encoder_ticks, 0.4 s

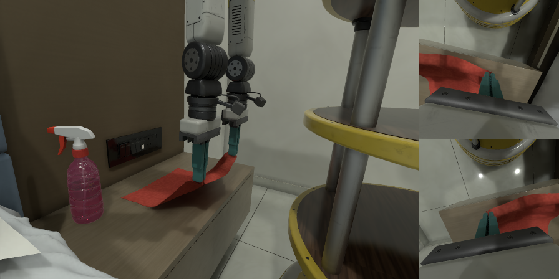R joints -1 82 -9 102 3 -4 -4, 500 -155 129, 2 0 -100, 0 100 0, 3. L joints -14 84 -10 100 -5 -4 17, 501 68 127, 2 0 -100, 0 100 0, 3. Camera 267 475 345, 44 -86 -26, -88 -46 4
2037,2977,1946,3204,2086,1997,2006,3,1890,3004,1937,3186,1995,2008,2243,3

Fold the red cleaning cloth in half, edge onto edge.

2003,2815,1935,3353,2088,2002,2009,4,1863,2841,1932,3333,1998,2018,2238,4
